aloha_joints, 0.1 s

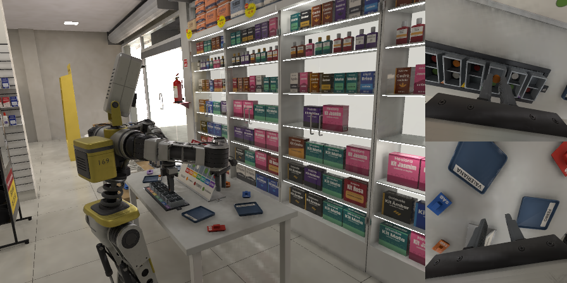R joints 80 70 -86 117 -95 87 -58, 379 -302 101, 0 0 -100, -97 -25 0, 40. L joints 91 9 -107 114 -96 74 -89, 291 -23 55, 0 0 -100, -26 -97 0, 16. Torso joints 472. Base. Camera -534 -1210 589, 68 71 -20, 71 -70 -5
[1.590, 0.150, -1.874, 1.986, -1.677, 1.292, -1.556, 0.15, 1.395, 1.229, -1.494, 2.038, -1.659, 1.519, -1.019, 0.36, 0.472, 0.000, 0.000, 0.000]

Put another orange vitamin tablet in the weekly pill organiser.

[1.570, 0.145, -1.891, 1.975, -1.705, 1.275, -1.550, 0.12, 1.395, 1.230, -1.494, 2.038, -1.659, 1.518, -1.020, 0.36, 0.472, 0.000, 0.000, 0.000]
